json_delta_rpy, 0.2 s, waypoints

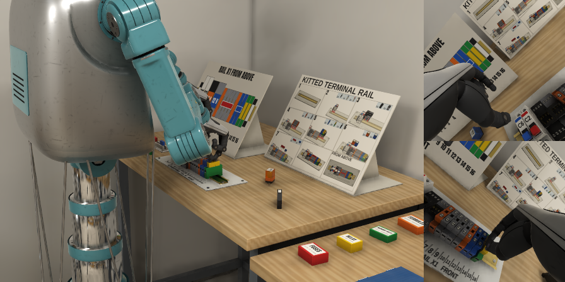R 370 -9 886, 0 7 -100, 100 -1 0, 0, tips 17 41 120, 18 52 121, 7 44 63. L 419 186 947, 0 0 -100, -100 4 0, 35, tips 15 -12 124, 15 -81 125, 6 -44 74. Base. Camera -446 -1428 1402, 48 84 -27, 87 -50 0

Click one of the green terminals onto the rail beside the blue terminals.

{"right": {"position": {"x": 0.4, "y": 1.7, "z": -1.6}, "rotation": {"roll": 0.0, "pitch": -0.1, "yaw": 0.0}, "grip": 0.03, "thumb": {"thumb_x": -1.5, "thumb_y": -6.8, "thumb_z": 4.6}, "index": {"index_x": -2.0, "index_y": 6.9, "index_z": 4.4}, "middle": {"middle_x": 0.0, "middle_y": -0.8, "middle_z": 10.8}}, "left": {"position": {"x": 0.2, "y": -0.4, "z": 0.0}, "rotation": {"roll": 0.0, "pitch": 0.0, "yaw": 0.2}, "thumb": {"thumb_x": 0.3, "thumb_y": 0.1, "thumb_z": 0.0}, "index": {"index_x": 0.0, "index_y": -0.2, "index_z": 0.0}, "middle": {"middle_x": 0.0, "middle_y": 0.0, "middle_z": 0.1}}, "base": {"forward": 0.2, "left": 0.2, "turn_left": 0.0}}
